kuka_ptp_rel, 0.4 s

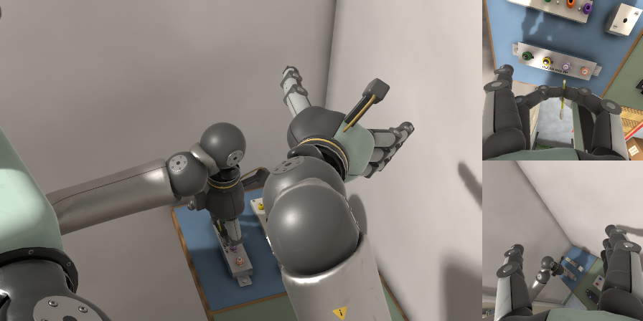R joints 57 46 -9 144 -84 -18 -123, 503 -108 1345, 73 62 -29, 50 -77 -40, 126, tips 0 -75 145, 23 74 147, 0 74 147, -23 74 147. L joints 12 7 -20 100 20 -110 84, 511 181 853, 2 6 -100, -9 -99 -6, 0, tips 0 9 128, 23 -82 144, 0 -5 130, -23 -89 140. Torso joints 816. Base. Camera 16 -624 1902, 41 62 -67, 84 -55 1

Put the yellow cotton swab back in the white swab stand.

R: PTP_REL {A1 -0.06, A2 0.01, A3 0.04, A4 -0.02, A5 0.02, A6 0.01, A7 -0.05}
L: PTP_REL {A1 1.07, A2 -0.62, A3 -0.12, A4 -1.22, A5 -0.47, A6 -0.63, A7 -0.54}
L: GRIP(0.4)
